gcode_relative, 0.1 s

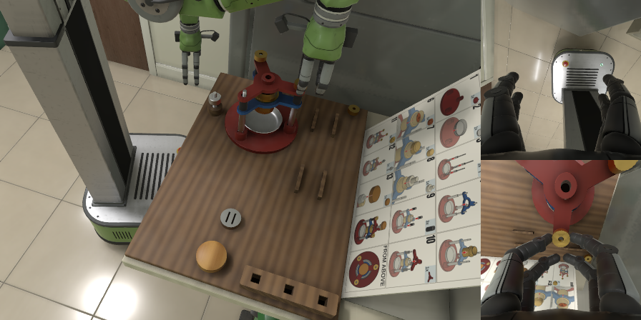R 487 -280 1031, 0 0 -100, 21 98 0, 23, tips 18 -19 147, 18 20 147, -18 11 144, -18 -9 144. L 209 161 696, 0 0 -100, 0 -100 0, 126, tips 18 74 147, 18 -74 147, -18 -74 147, -18 74 147. Base. Camera 303 -825 1526, 6 58 -81, 100 -2 6

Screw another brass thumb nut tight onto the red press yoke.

T1 G91 G1 X-2.3 Y-3.0 Z0.0 A0.0 B0.0 C-12.9 S8.1
